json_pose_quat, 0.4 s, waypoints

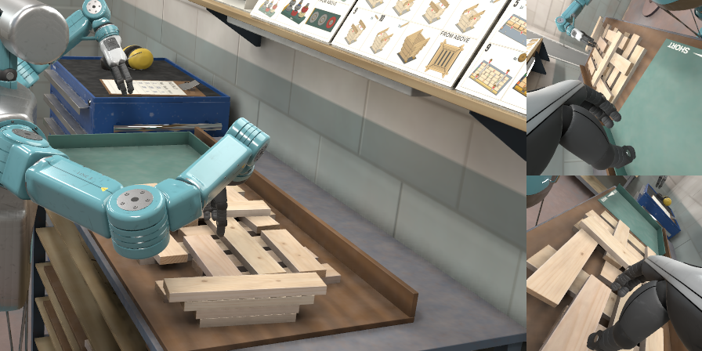R 471 -276 108, 0 -1 -100, 12 99 -1, 69, tips 15 5 124, 21 89 125, 4 89 126. L 478 444 215, 34 0 -94, 0 100 0, 40, tips 15 -19 124, 21 -74 125, 4 -75 125. Base. Camera -123 -1660 696, 42 85 -31, 90 -42 10
{"right": {"position": [0.471, -0.276, 0.108], "rotation": [0.000, -0.060, -0.998, 0.003], "gripper": 0.069, "thumb": [0.015, 0.005, 0.124], "index": [0.021, 0.089, 0.125], "middle": [0.004, 0.089, 0.126]}, "left": {"position": [0.478, 0.444, 0.215], "rotation": [0.173, -0.002, 0.985, 0.001], "gripper": 0.040, "thumb": [0.015, -0.019, 0.124], "index": [0.021, -0.074, 0.125], "middle": [0.004, -0.075, 0.125]}, "base": [0.000, 0.000, 0.000]}

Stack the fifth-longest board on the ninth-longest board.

{"right": {"position": [0.487, -0.125, 0.107], "rotation": [0.000, -0.054, -0.999, 0.003]}, "left": {"thumb": [0.016, -0.019, 0.124]}}
